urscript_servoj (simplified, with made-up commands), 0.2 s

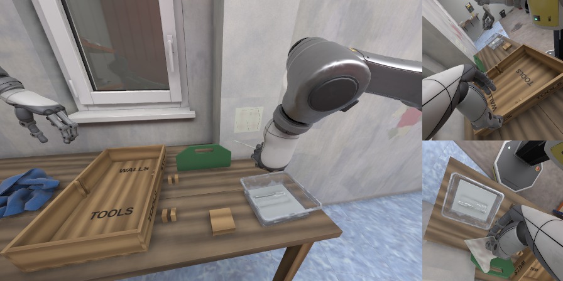R joints 103 79 -61 128 -78 90 86, 462 -208 1029, 88 -8 -47, -45 21 -87, 0, tips 18 44 133, 24 58 135, 4 55 135, -11 46 61. L joints 102 79 -77 72 142 -97 -66, 606 404 1045, 0 0 -100, 3 100 0, 56, tips 13 -15 134, 25 -87 136, 7 -87 135, -11 -43 71. Torso joints 507. Base. Camera 145 -14 1236, 88 -14 -45, -15 -99 0
right: servoj([1.7899, 1.3859, -1.0565, 2.2315, -1.3531, 1.5631, 1.4981])
right: rq_move(255)
right: set_thumb([0.018, 0.044, 0.133])
right: set_index([0.024, 0.058, 0.135])
right: set_middle([0.004, 0.055, 0.135])
right: set_ring([-0.011, 0.046, 0.061])
left: servoj([1.7796, 1.3875, -1.3366, 1.2647, 2.4740, -1.6942, -1.1460])
left: rq_move(117)
left: set_thumb([0.013, -0.015, 0.134])
left: set_index([0.025, -0.087, 0.136])
left: set_middle([0.007, -0.087, 0.135])
left: set_ring([-0.011, -0.043, 0.071])
set_torso([0.507])
set_base([0.000, 0.000, 0.0000])

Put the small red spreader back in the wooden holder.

right: servoj([1.8787, 1.2067, -1.1344, 2.2592, -1.3757, 1.6446, 1.8440])
right: set_thumb([0.009, 0.072, 0.120])
right: set_index([0.021, 0.041, 0.127])
right: set_middle([0.004, 0.040, 0.126])
left: servoj([1.7803, 1.3872, -1.3359, 1.2629, 2.4749, -1.6956, -1.1457])
left: rq_move(118)
left: set_thumb([0.012, -0.014, 0.134])
left: set_middle([0.007, -0.086, 0.136])
